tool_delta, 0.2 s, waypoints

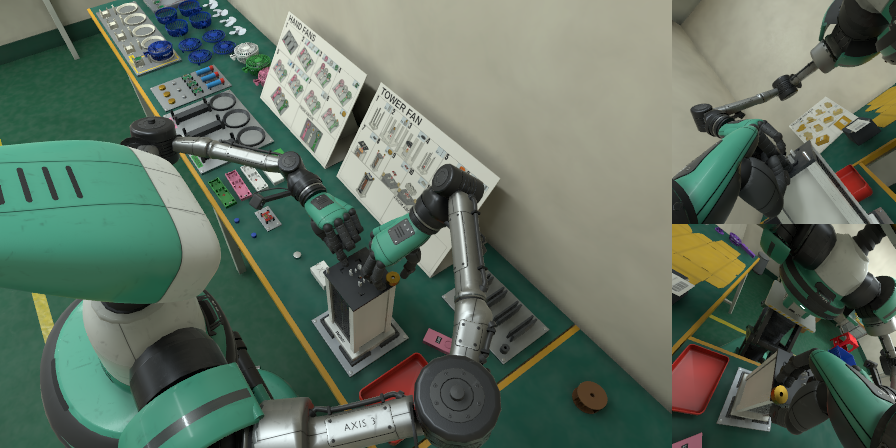R 77 733 446, 0 100 2, -95 1 -31, 32, tips 15 23 124, 24 70 125, 7 71 125, -10 40 66, -21 39 59. L -11 744 492, 39 71 -59, -37 71 60, 0, tips 21 -44 80, 17 -48 125, 6 -43 75, -10 -40 66, -22 -39 60. Base. Camera 985, -3 79 61, 100 4 0

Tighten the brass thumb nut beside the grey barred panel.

R500499501499501503493t500505500i499495500m500495500r500500500l500500499 L499504505499500500500t500500500i500508497m500500501r500500501l500500500 B500500500
